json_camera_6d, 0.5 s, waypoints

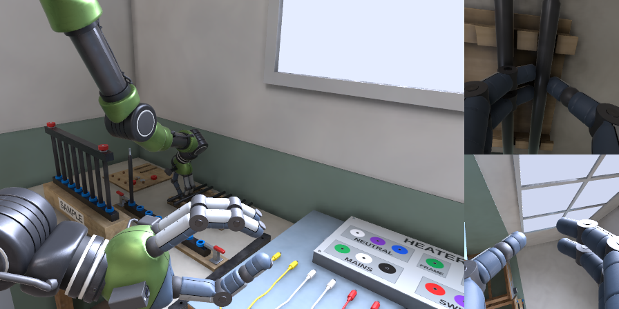R 19 90 336, 97 -23 -1, -22 -91 -35, 30, tips 0 -24 146, 12 23 147, -12 23 147. L -193 151 1310, -3 94 33, -77 -23 59, 8, tips 0 13 144, 12 -12 146, -12 -13 146. Base. Camera 619, 3 -94 -34
{"right": {"position": [0.019, 0.090, 0.336], "rotation": [-0.073, -0.337, 0.938, -0.220, -0.912, -0.345], "gripper": 0.030, "thumb": [0.000, -0.024, 0.146], "index": [0.012, 0.023, 0.147], "middle": [-0.012, 0.023, 0.147]}, "left": {"position": [-0.193, 0.151, 1.310], "rotation": [-0.635, 0.239, -0.735, -0.772, -0.233, 0.591], "gripper": 0.008, "thumb": [0.000, 0.013, 0.144], "index": [0.012, -0.012, 0.146], "middle": [-0.012, -0.013, 0.146]}, "base": [0.000, 0.000, 0.000]}

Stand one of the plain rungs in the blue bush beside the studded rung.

{"right": {"position": [0.019, 0.090, 0.336], "rotation": [-0.071, -0.336, 0.939, -0.215, -0.914, -0.344], "gripper": 0.030, "thumb": [0.000, -0.024, 0.146], "index": [0.012, 0.023, 0.147], "middle": [-0.012, 0.023, 0.147]}, "left": {"position": [-0.189, 0.108, 1.272], "rotation": [-0.671, 0.108, -0.733, -0.726, -0.294, 0.622], "gripper": 0.000, "thumb": [0.000, -0.008, 0.133], "index": [0.012, 0.006, 0.138], "middle": [-0.012, 0.006, 0.138]}, "base": [0.000, -0.001, 0.000]}
